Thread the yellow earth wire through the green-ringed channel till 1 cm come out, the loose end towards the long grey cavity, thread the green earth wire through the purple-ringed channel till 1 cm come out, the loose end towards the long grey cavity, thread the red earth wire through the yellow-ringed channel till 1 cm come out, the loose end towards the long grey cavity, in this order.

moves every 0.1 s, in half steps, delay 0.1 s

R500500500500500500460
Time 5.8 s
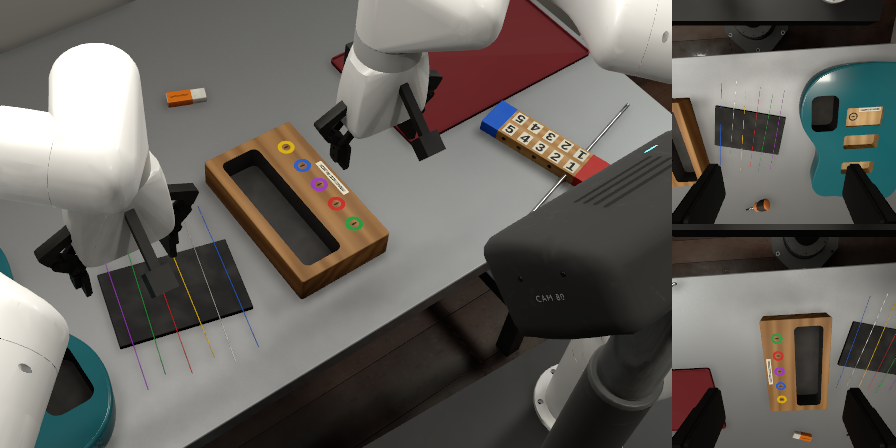C553 R527728450500600500416500446089e627679418 L460721398500600500416500446089e449684296

R492504499498512498460 L489500493
R480508500496530498460 L474500483
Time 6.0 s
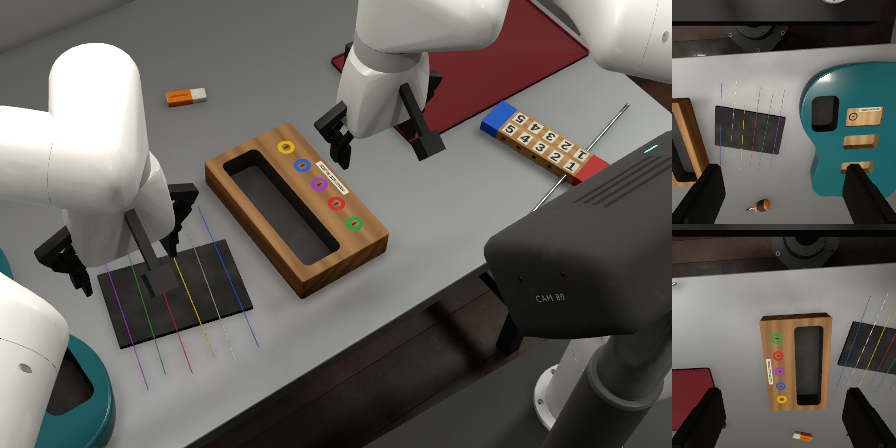C553 R527728450500600500416500446085e627679418 L460721398500600500416500446089e449684296

R464516500494552497460 L448500468
R450522500490574497460 L431500456
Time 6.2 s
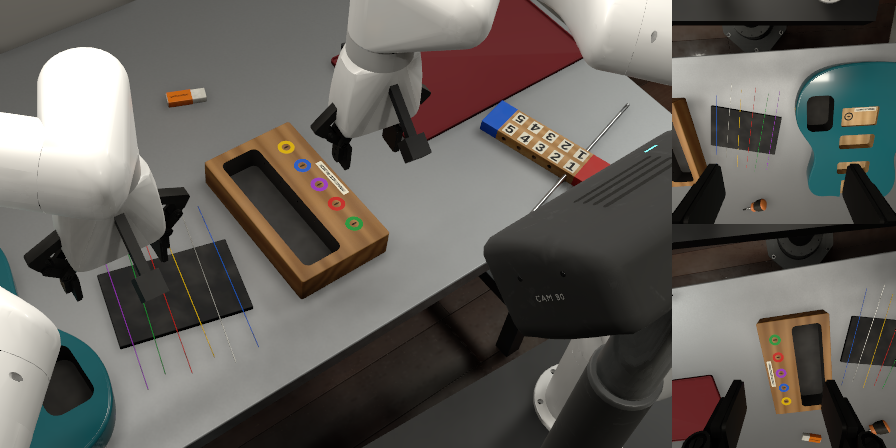C553 R525729450501600498410500457050e625679417 L457721396500600500416500446089e449685295

R439528499486588498475 L424500452
R436528499486592500500 L429500456
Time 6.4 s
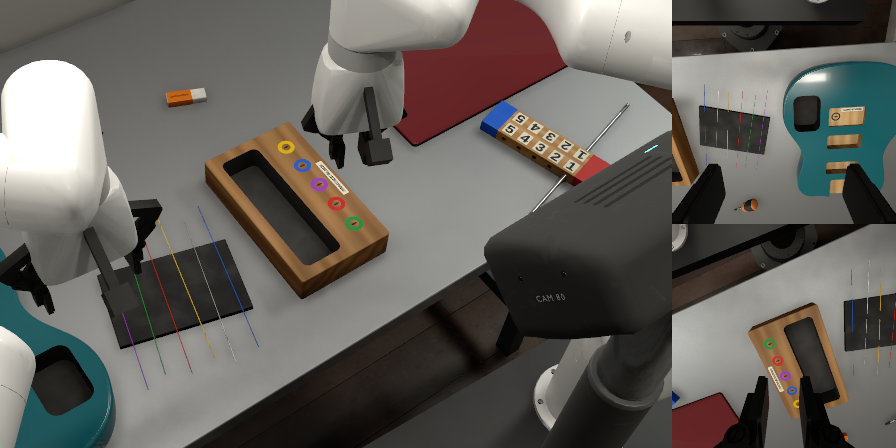C553 R519731449501600494401500484017e620678416 L449721391500600500416500446089e447687291

R436528501486592502500 L448500466
R434530501487592506500 L465500476
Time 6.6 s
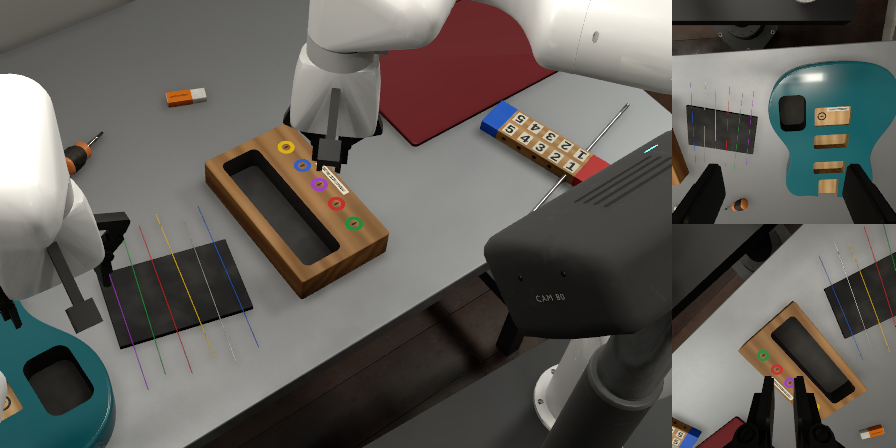C553 R513734450499599489401500516016e613677416 L443721387500600500416500446089e446689287

R436532501489592507500 L483500488
R438530503489592509500 L493500495
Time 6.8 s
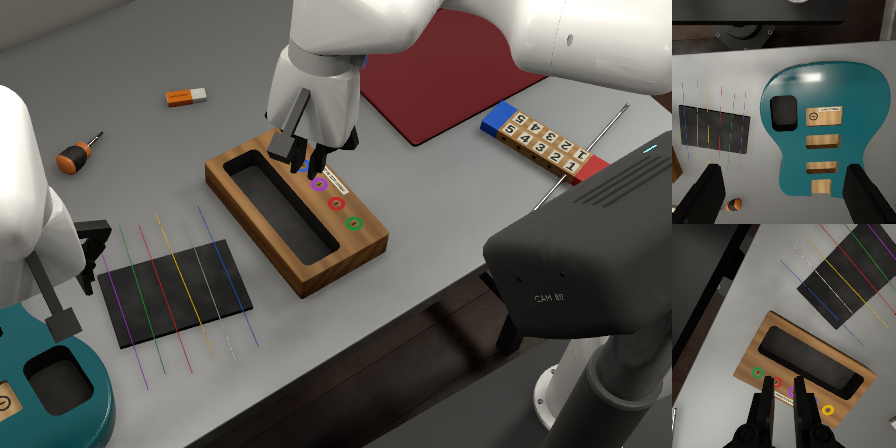C553 R506737450493599486411501546016e609677416 L439721385500600500416500446089e446691285

R436532501491592511500
R436536501493592513500
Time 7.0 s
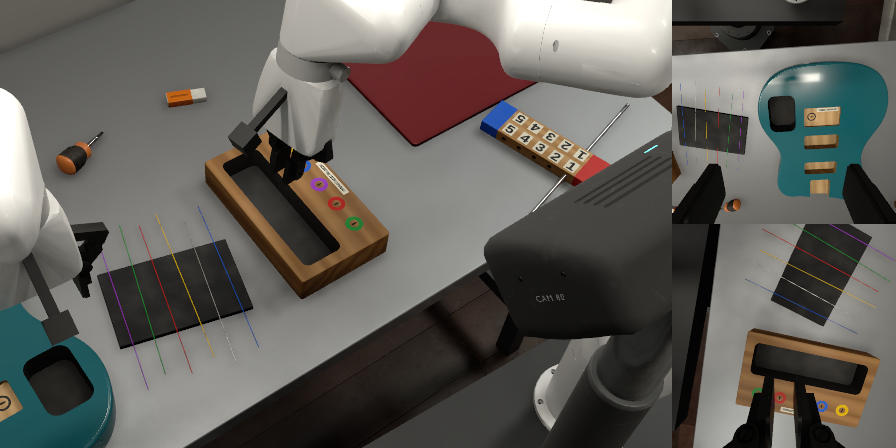C553 R500740450486598486431501572016e607677416 L439721384500600500416500446089e446691285

R434536499496592515500
R436538503496592515500
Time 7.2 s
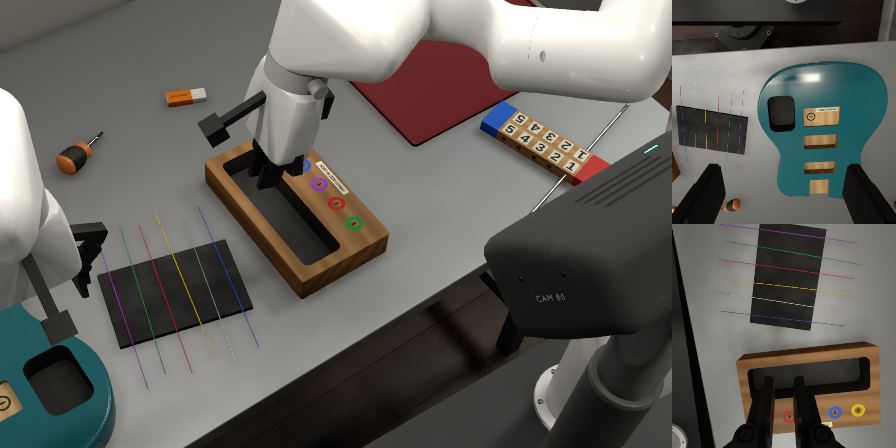C553 R493743450479597489457500590016e605677415 L439721384500600500416500446089e446691285

R436540503498592516500
R436540503502592516500
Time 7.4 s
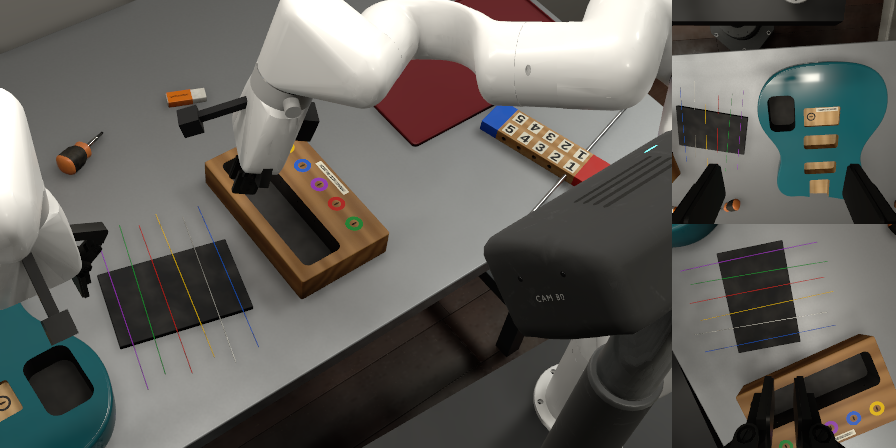C553 R487748450472596496488501599016e603677415 L439721385500600500416500446089e446691285

R436542501506590515500
R440546503506588513500
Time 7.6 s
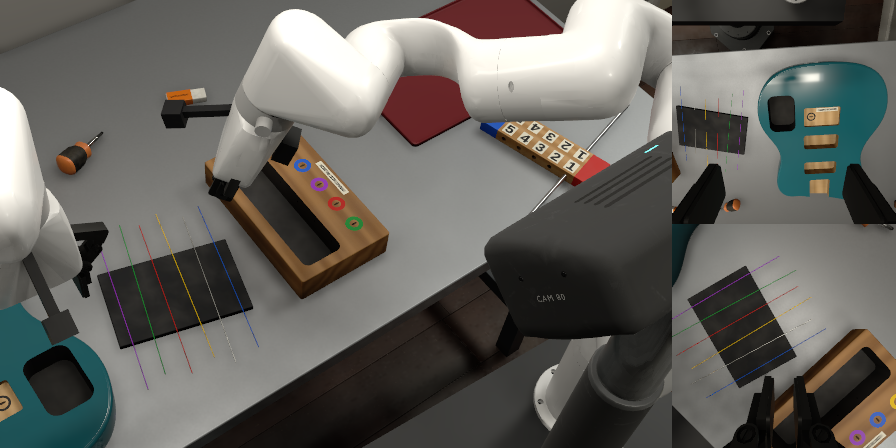C553 R480751451468595506520501598016e601677415 L439721385500600500416500446089e446691285

R440550503508588513500
R440554503512586513500
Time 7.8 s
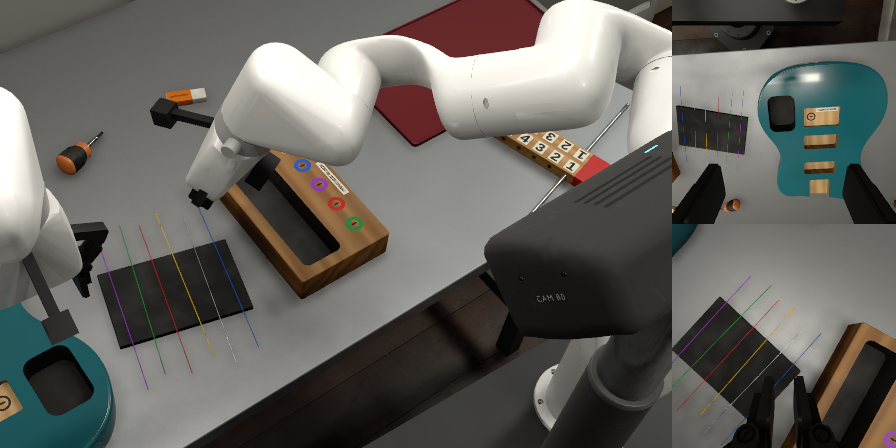C553 R474756451468593518549501587016e596678415 L439721385500600500416500446089e446691285

R444564500511582511500e414526488
R450570502511574509500
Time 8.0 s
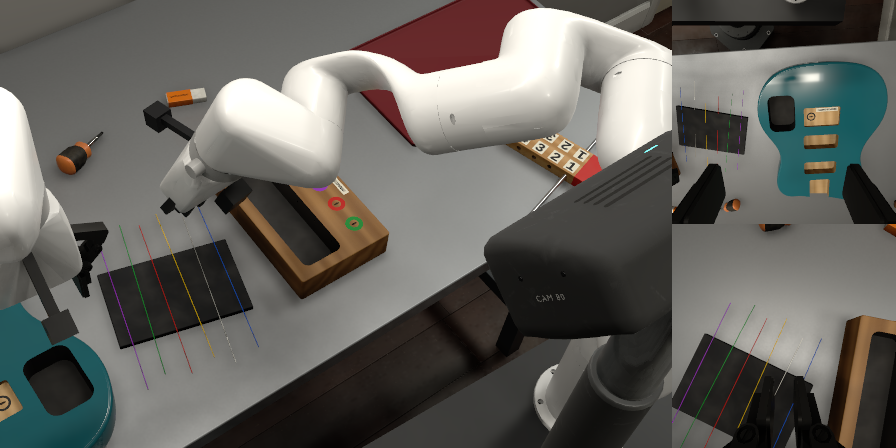C553 R468762452471591530572500569016e588680415 L439721385500600500416500446089e446691285

R462568504511556505500
R478552499508532503500
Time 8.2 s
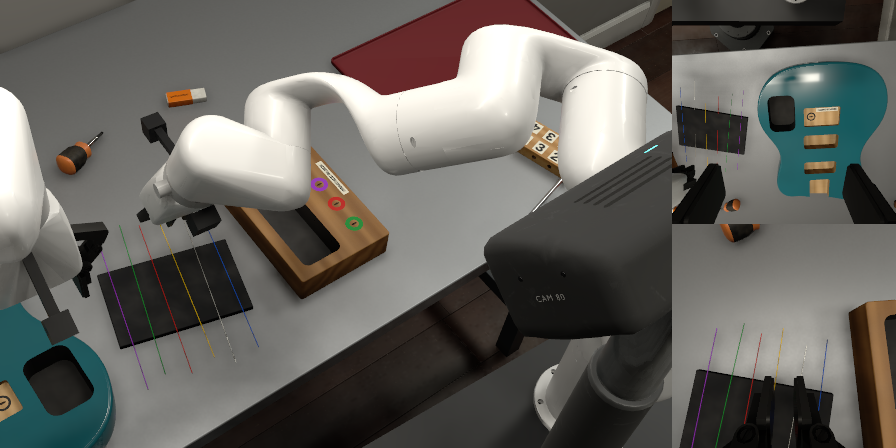C553 R464769452478590539587501549016e579683413 L439721385500600500416500446089e446691285

R492532501504514502500
hold
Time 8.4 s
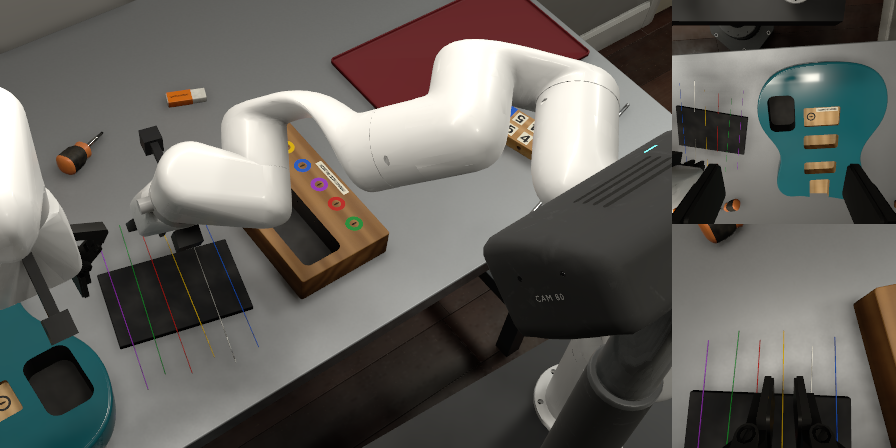C553 R462774452481588543591500541016e573686412 L439721385500600500416500446089e446691285

hold
R500500498
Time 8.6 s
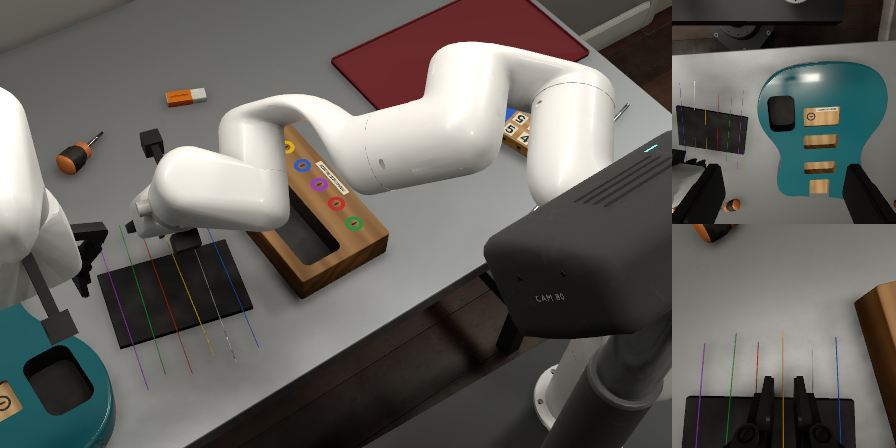C553 R462775452481588543592500540016e572686412 L439721384500600500416500446089e446691285

hold
R500502498
R500516498
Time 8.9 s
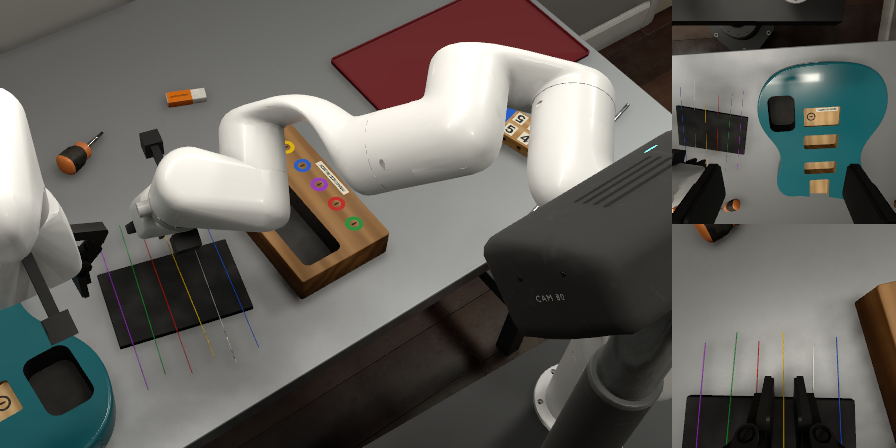C553 R462775452481588543592500540016e572686412 L439721385500600500416500446089e446691285

R500532498
R500544498
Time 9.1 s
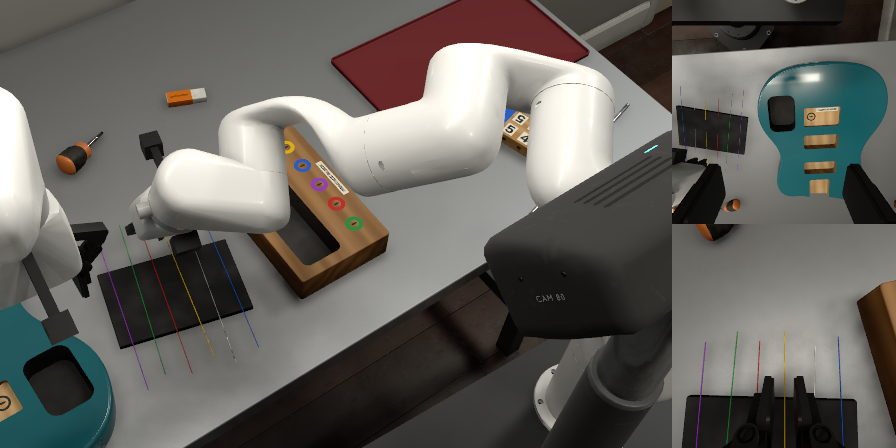C553 R462777452481588543592500540016e572687412 L439721385500600500416500446089e446691285

R500538500
R500528500
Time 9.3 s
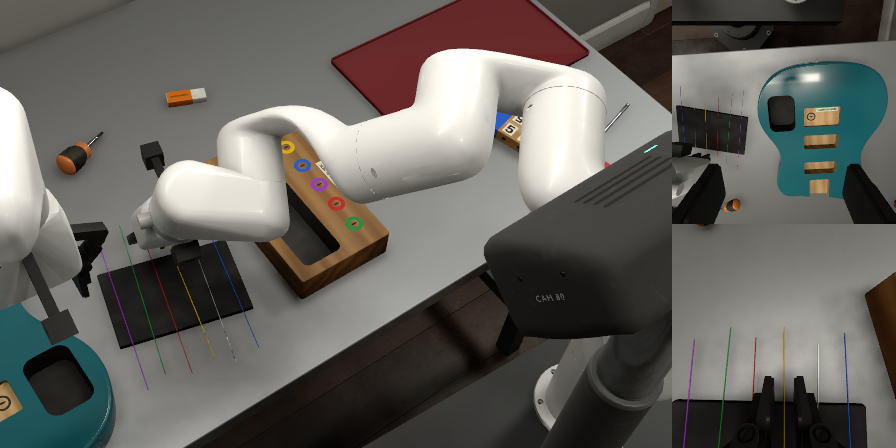C553 R462781452481588543592500540016e570688411 L439721385500600500416500446089e446691285

R500522500
hold
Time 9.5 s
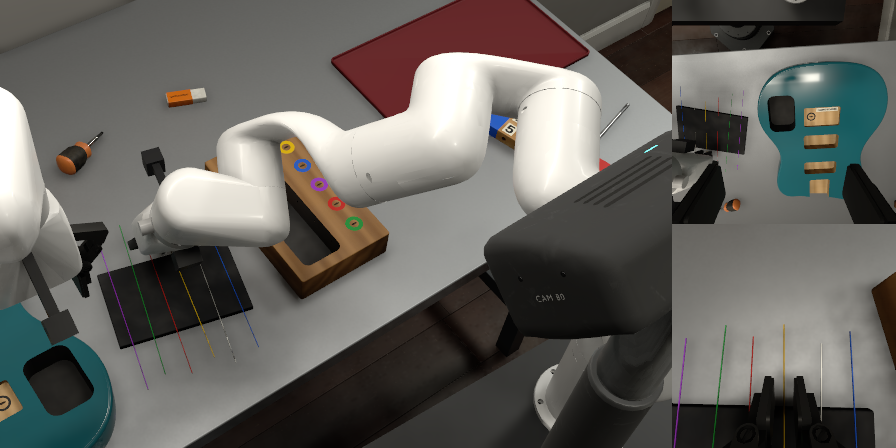C553 R462784452481588543592500540016e569688411 L439721385500600500416500446089e446691285

R500504500
hold
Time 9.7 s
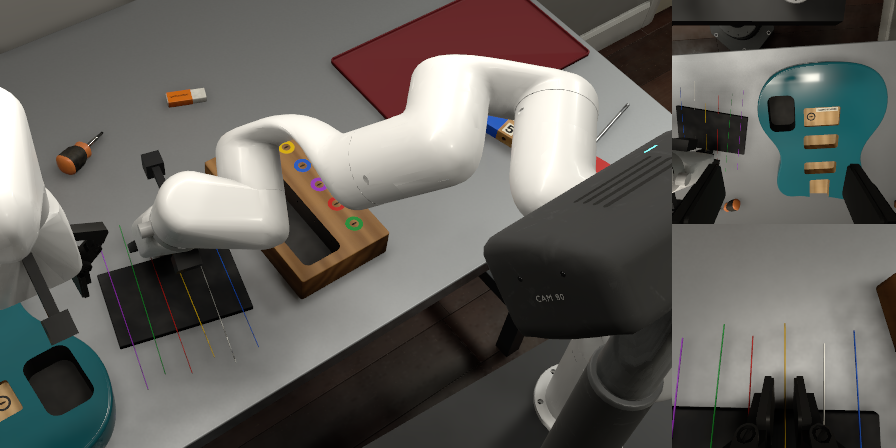C553 R462785452481588543592500540016e568689411 L439721385500600500416500446089e446691285

R500502500500500500484
hold
hold
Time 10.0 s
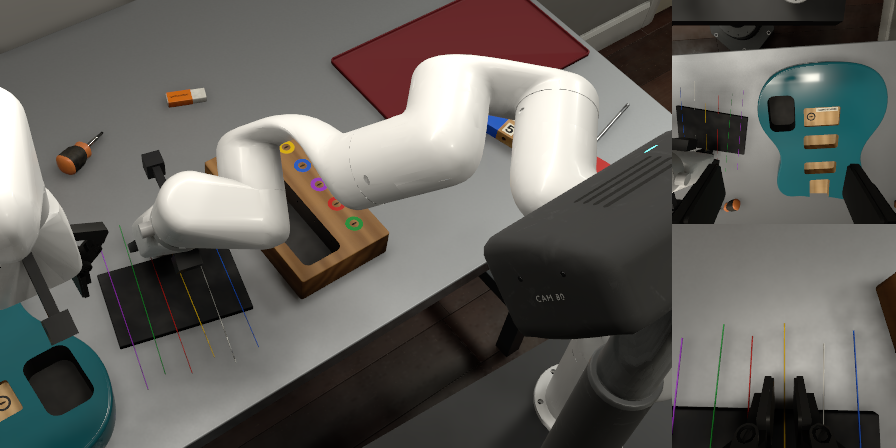C553 R462785452481588543592500540013e568689411 L439721385500600500416500446089e446691285

hold
hold
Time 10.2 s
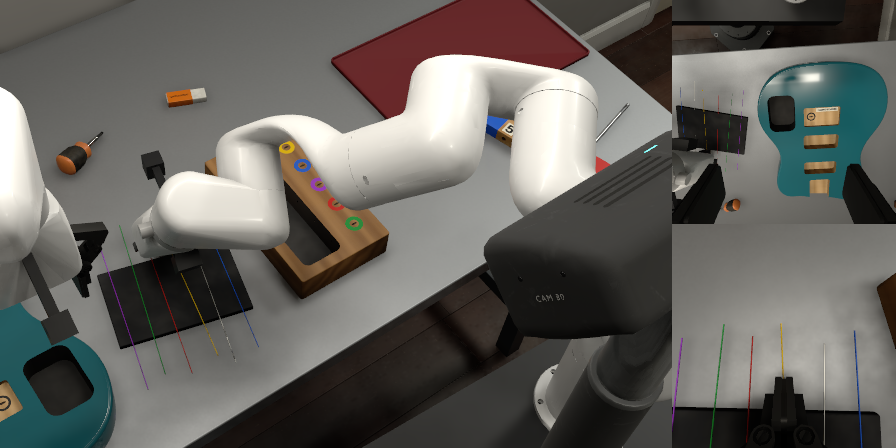C553 R462785452481588543592500540000e568689411 L439721385500600500416500446089e446691285

hold
R502488500
R504476502
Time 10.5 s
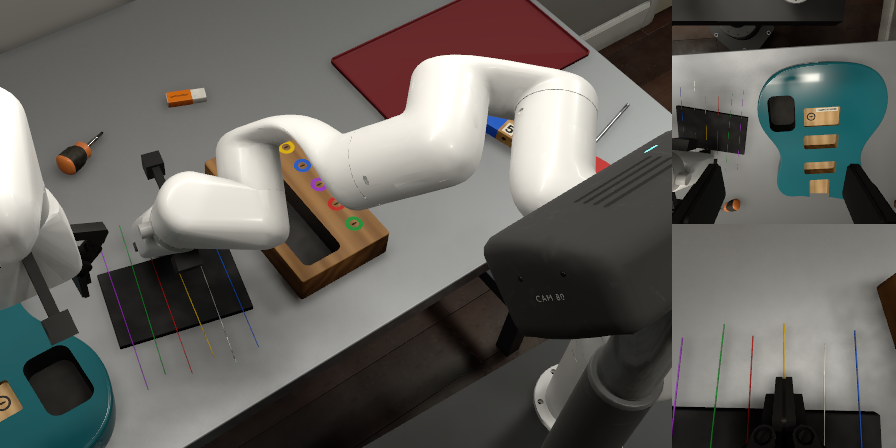C553 R462785452481588543592500540000e568689411 L439721385500600500416500446089e446691285

R510454503
R519444506
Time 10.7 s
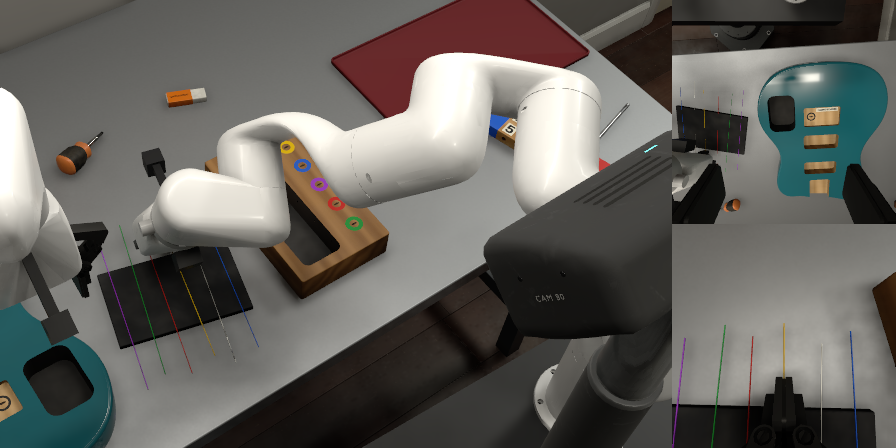C553 R462783452481588543592500540000e569688411 L439721385500600500416500446089e446691285

R523444507
R521460506
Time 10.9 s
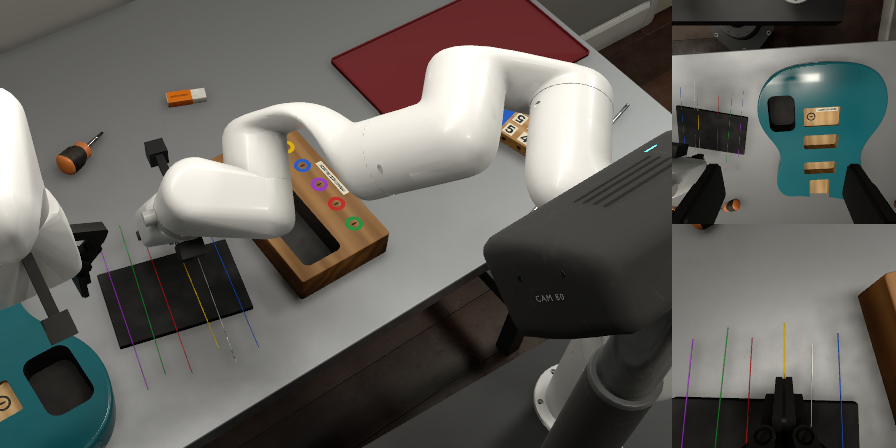C553 R464778452481588543591500540000e572686412 L439721385500600500416500446089e446691285

R514482502
hold
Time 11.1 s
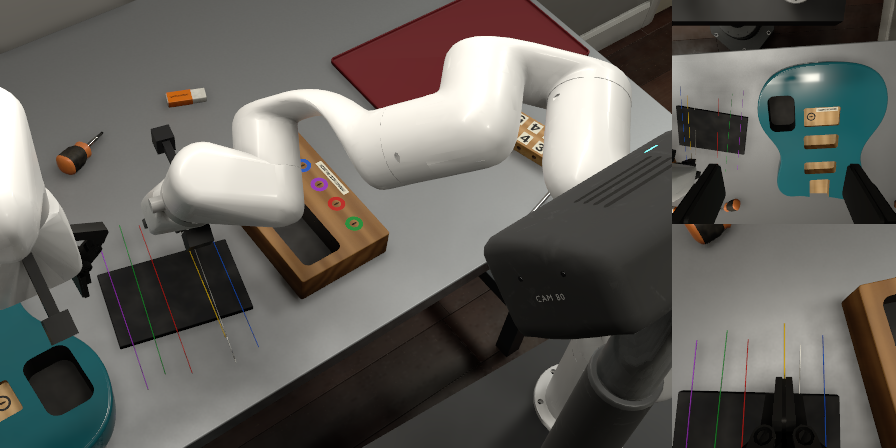C553 R466773453481588543592500540000e576684412 L439721385500600500416500446089e446691285

hold
hold
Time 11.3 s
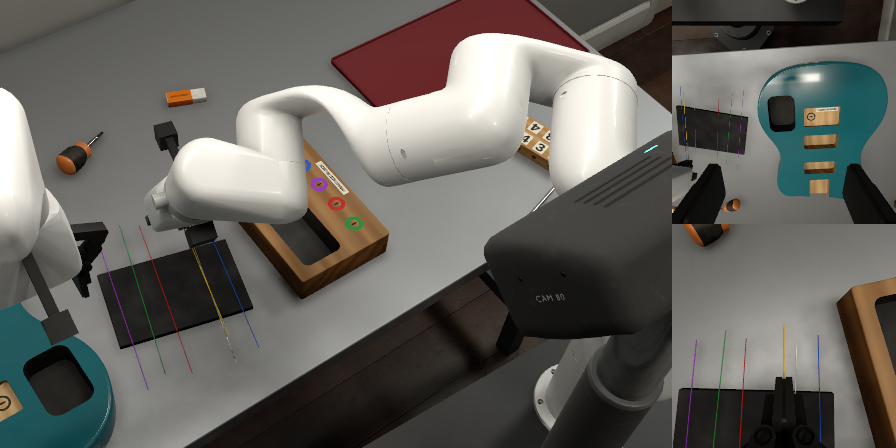C553 R466772453481588543592500540000e577684412 L439721385500600500416500446089e446691285

hold
R519484504498486498500
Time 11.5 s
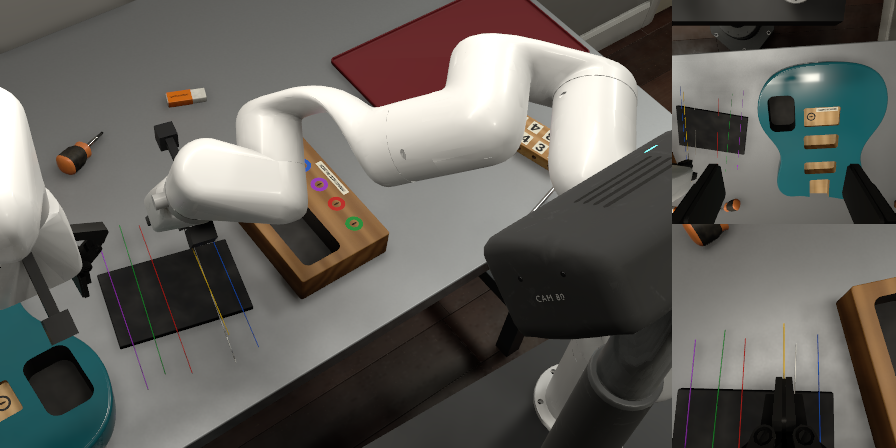C553 R467772453481588543592500540000e577684412 L439721385500600500416500446089e446691285

R539472510496472496500
R569462518492452497500
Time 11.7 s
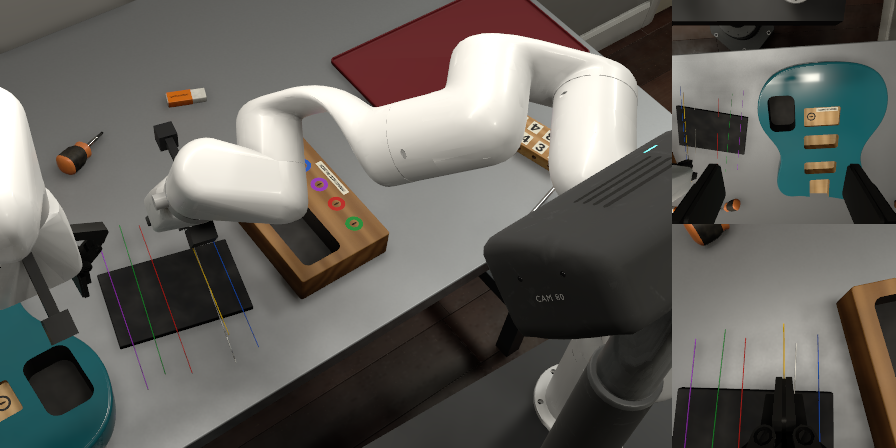C553 R467772453481589542590499543000e578683412 L439721385500600500416500446089e446691285

R589474518489436493500
R605482522489428489500
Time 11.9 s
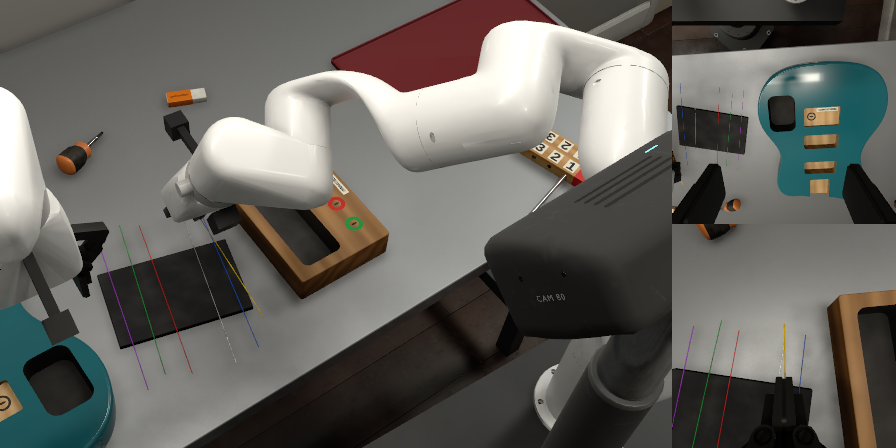C553 R473768454476590537583500556000e586680414 L439721385500600500416500446089e446691285

R603486523489426489500
R605494520490424487500
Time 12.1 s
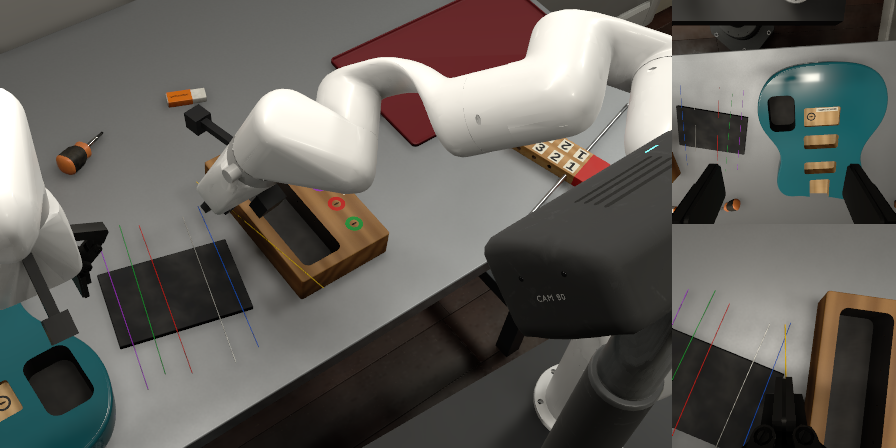C553 R483766457471592527567499574000e597678415 L439721385500600500416500446089e446691285

R605494522492426487500
R607498520494426485500e578504513
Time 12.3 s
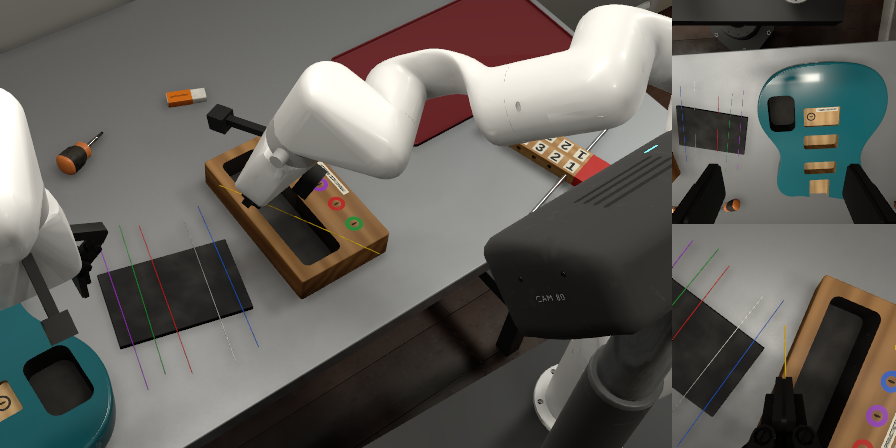C553 R494765459469594516545499589000e607677415 L439721385500600500416500446089e446691285

R605498520496426482500e570508516
R605504520498424482500
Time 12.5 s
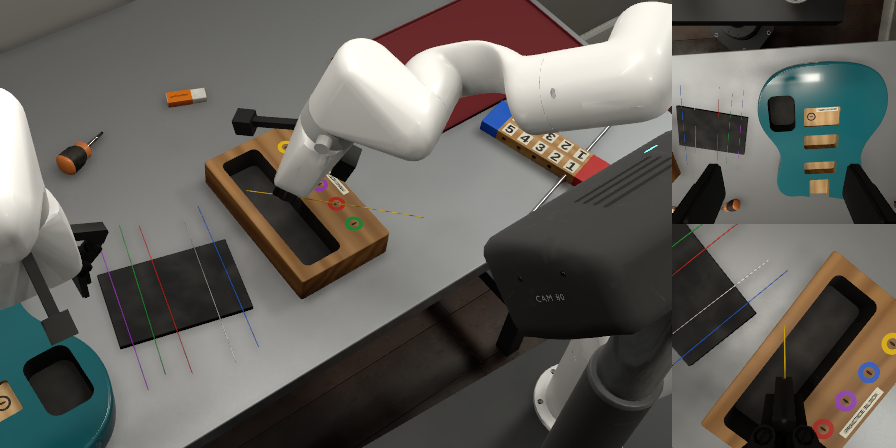C553 R504764461471595507521499598000e615677416 L439721384500600500416500446089e446691285

R605504520500424482500
R601506521500430484500
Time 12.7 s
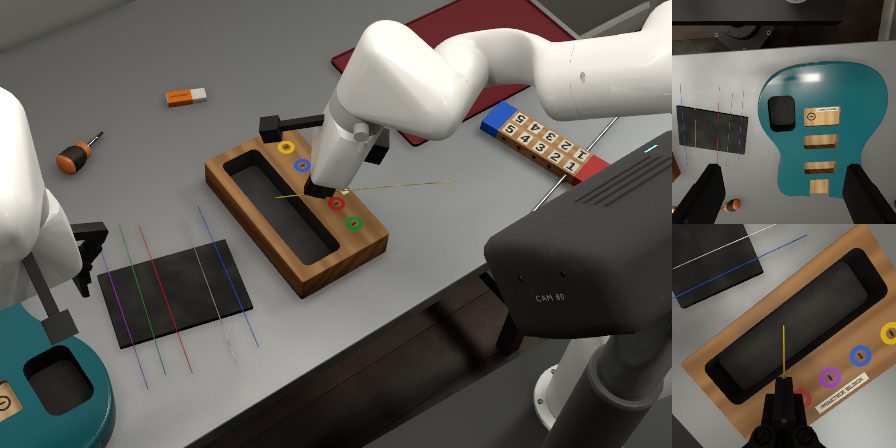C553 R515765463475597500495499600000e622678417 L439721385500600500416500446089e446691285

R589508518502436486500
R572512514503448488500
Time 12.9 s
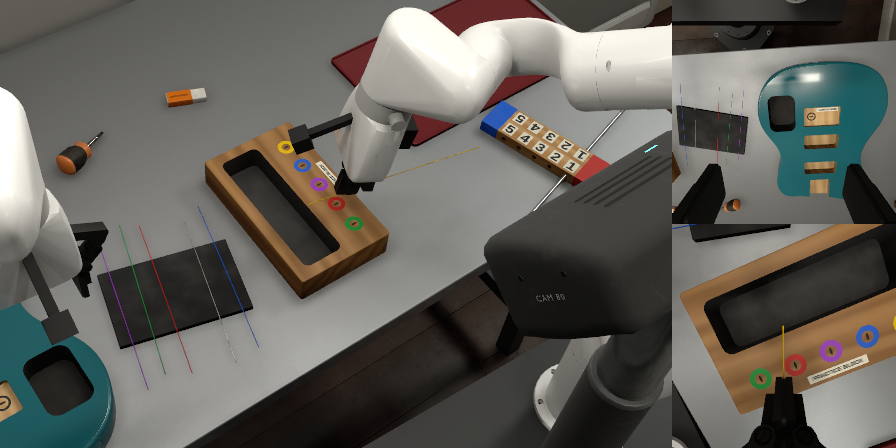C553 R525765465481598495470499596000e627679418 L439721385500600500416500446089e446691285

R558514514503458490500
R535514508503472494500
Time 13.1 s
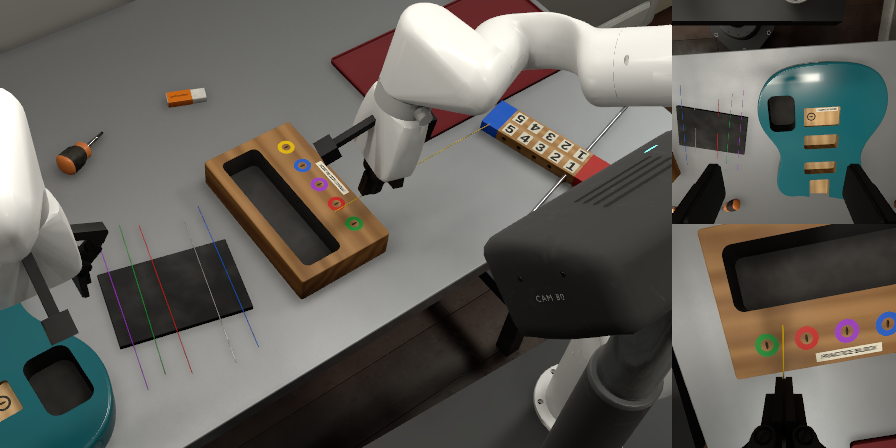C553 R532766466486599493453499588000e631680419 L439721385500600500416500446089e446691285

R521514504502484496500
R508508499
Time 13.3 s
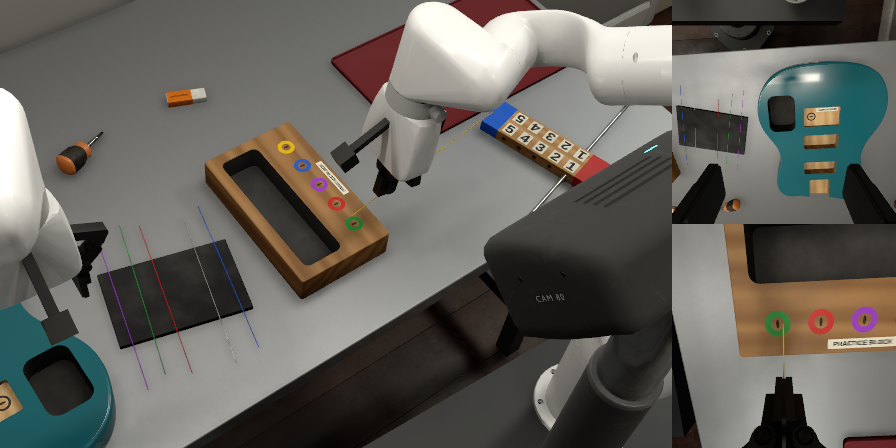C553 R537768467489599493443500582000e633681419 L439721385500600500416500446089e446691285

R502502500500498498500
R500500500
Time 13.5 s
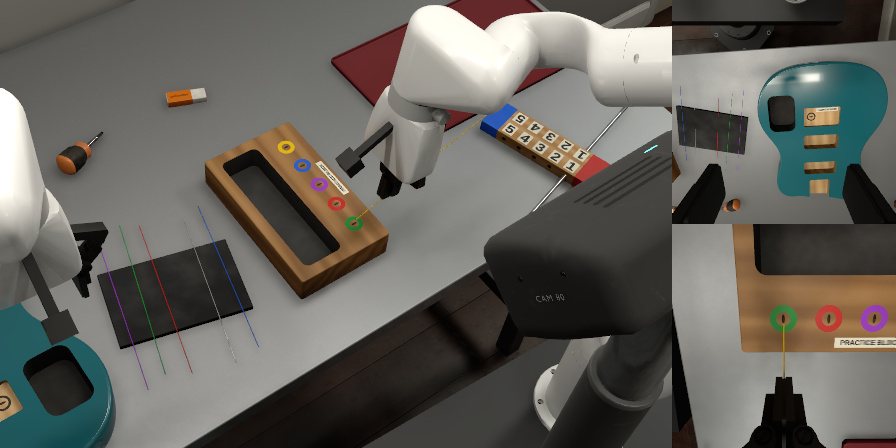C553 R538769467490599493441500581000e633681419 L439721385500600500416500446089e446691285

hold
hold
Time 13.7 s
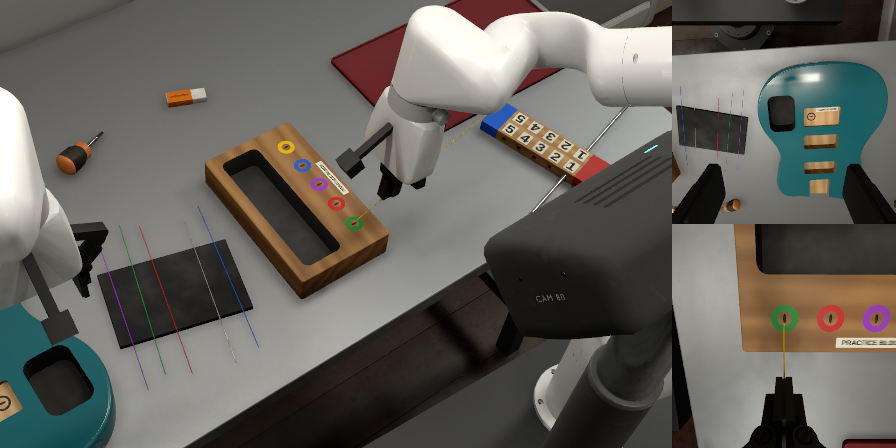C553 R538769467490599493441500580000e632681419 L439721385500600500416500446089e446691285

R498504498
R496508498
R498512498
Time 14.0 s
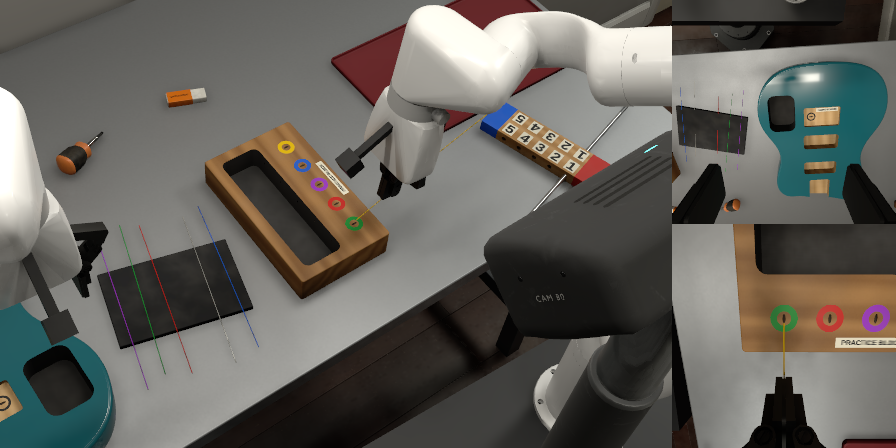C553 R537769467490599493441500581000e632681419 L439721385500600500416500446089e446691285

R498512500
R498510496
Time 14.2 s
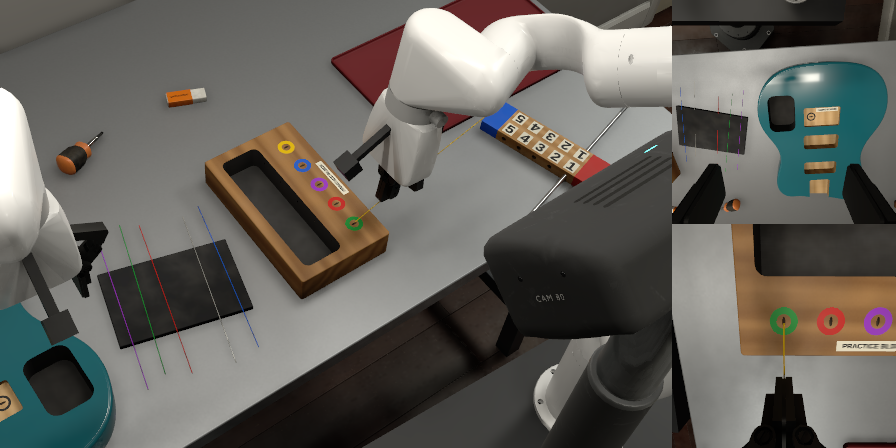C553 R537770467490599493441500581000e632681419 L439721385500600500416500446089e446691285

R493506493
R489504491
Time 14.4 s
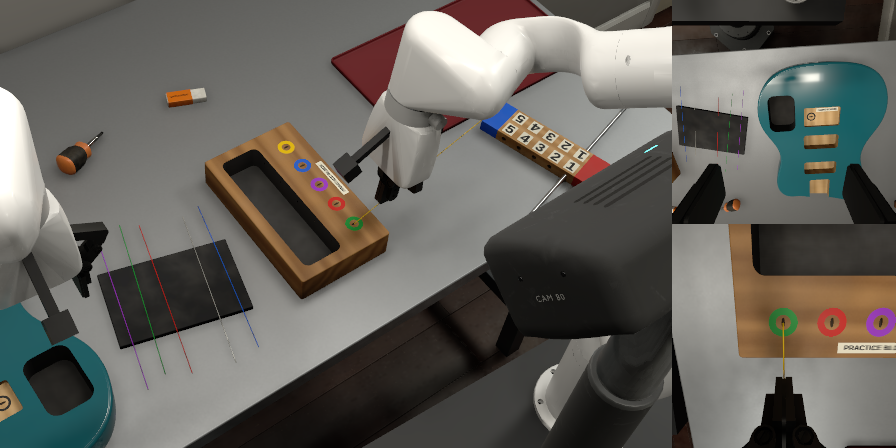C553 R537771467490599492441500581000e631680419 L439721385500600500416500446089e446691285

R487504491
hold
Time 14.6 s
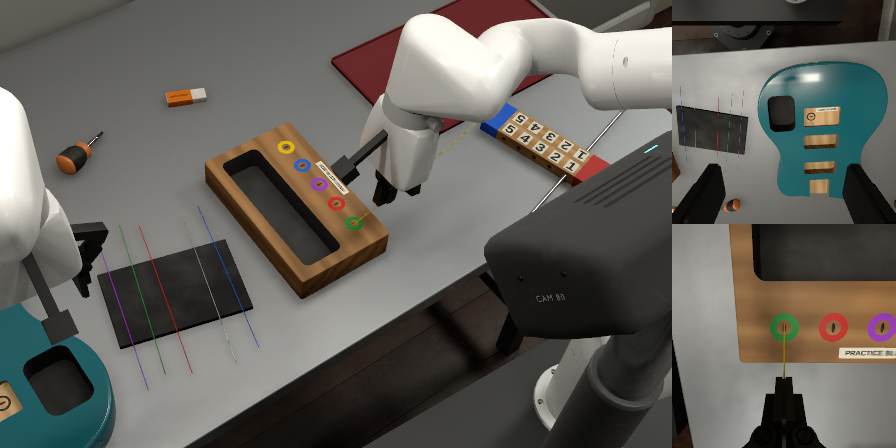C553 R536772466490599492441500581000e630680419 L439721385500600500416500446089e446691285

hold
R500500500
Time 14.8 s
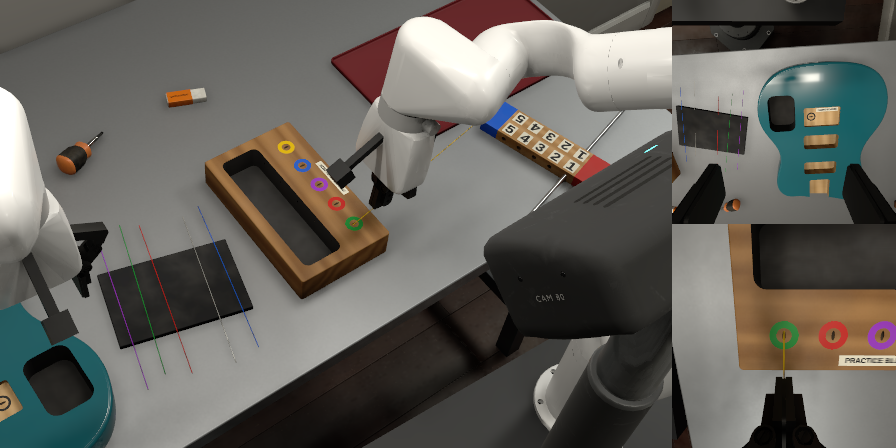C553 R535772465490599493441500581000e630680419 L439721385500600500416500446089e446691285

hold
hold
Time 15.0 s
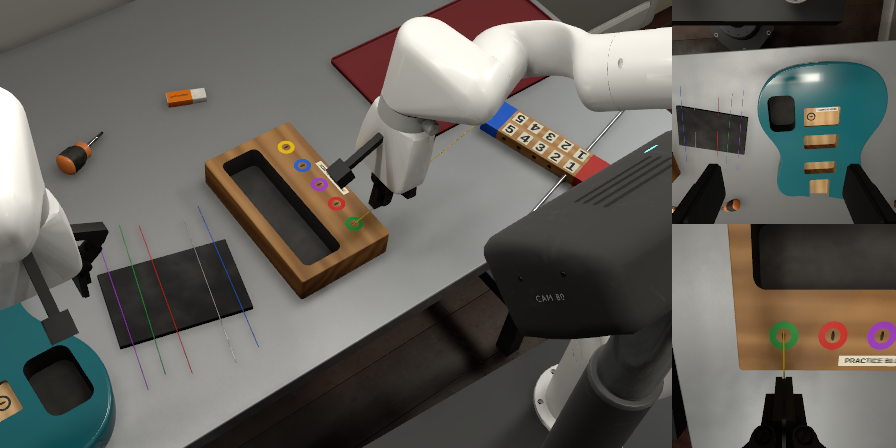C553 R535772465490599493441500581000e630680419 L439721385500600500416500446089e446691285

R496502496
R491504493502500500500
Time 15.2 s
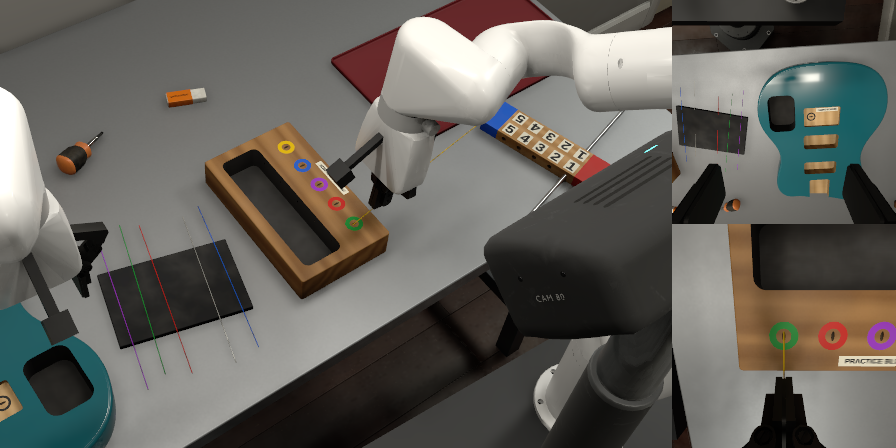C553 R535772465490599493441500581000e630680419 L439721385500600500416500446089e446691285

R485508488
R480508486
